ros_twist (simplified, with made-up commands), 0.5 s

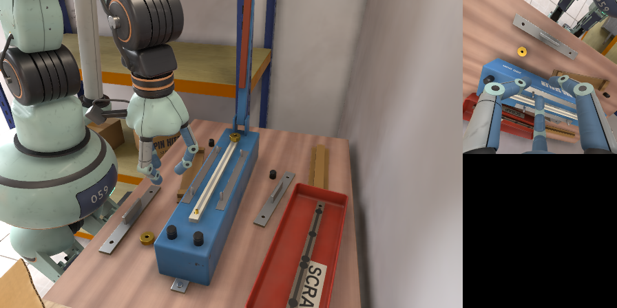R 311 -106 134, -5 5 -100, -3 100 5, 34, tips 0 -25 147, 22 13 147, -22 12 147. Base. Camera 570 -490 453, -28 79 -54, 94 33 1

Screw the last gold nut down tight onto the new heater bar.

twist: {linear: {x: -0.030, y: -0.105, z: -0.105}, angular: {x: -0.05, y: -0.08, z: 0.69}}
gripper: {position: 0.034}
thumb: {thumb_x: 0.000, thumb_y: 0.000, thumb_z: 0.000}
index: {index_x: 0.000, index_y: 0.000, index_z: 0.000}
middle: {middle_x: 0.000, middle_y: 0.000, middle_z: 0.000}
cmd_vel: {linear: {x: 0.000, y: 0.000}, angular: {z: 0.000}}
